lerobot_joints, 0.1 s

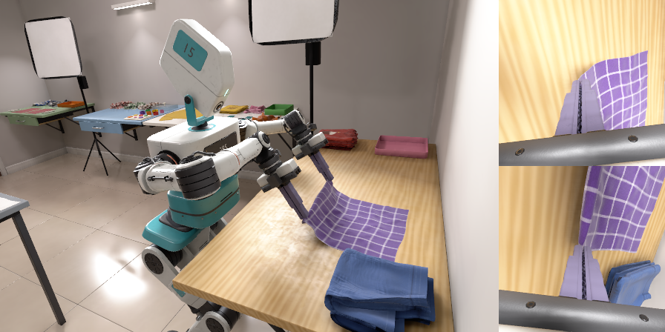R joints 108 25 -94 122 -107 88 6, 456 -51 861, 54 1 -84, 84 3 54, 2. L joints 76 60 -60 134 -113 95 154, 459 231 860, 54 -2 -84, 84 -3 54, 2. Torso joints 188. Base. Camera 741 -829 1369, -47 80 -38, 87 48 -8
{"right_j1.pos": 107.7, "right_j2.pos": 25.1, "right_j3.pos": -93.6, "right_j4.pos": 121.7, "right_j5.pos": -106.9, "right_j6.pos": 88.0, "right_j7.pos": 5.7, "right_grip.pos": 1, "left_j1.pos": 76.4, "left_j2.pos": 60.3, "left_j3.pos": -59.6, "left_j4.pos": 133.7, "left_j5.pos": -113.0, "left_j6.pos": 95.0, "left_j7.pos": 154.2, "left_grip.pos": 2, "t1.pos": 187.9, "forward.pos": 0.0, "left.pos": 0.0, "turn_left.pos": 0.0}

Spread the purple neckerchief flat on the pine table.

{"right_j1.pos": 106.5, "right_j2.pos": 24.9, "right_j3.pos": -93.9, "right_j4.pos": 124.1, "right_j5.pos": -105.5, "right_j6.pos": 88.3, "right_j7.pos": 8.6, "right_grip.pos": 0, "left_j1.pos": 74.8, "left_j2.pos": 61.6, "left_j3.pos": -59.9, "left_j4.pos": 136.5, "left_j5.pos": -111.4, "left_j6.pos": 95.6, "left_j7.pos": 156.1, "left_grip.pos": 3, "t1.pos": 188.1, "forward.pos": 0.0, "left.pos": -0.1, "turn_left.pos": 0.0}
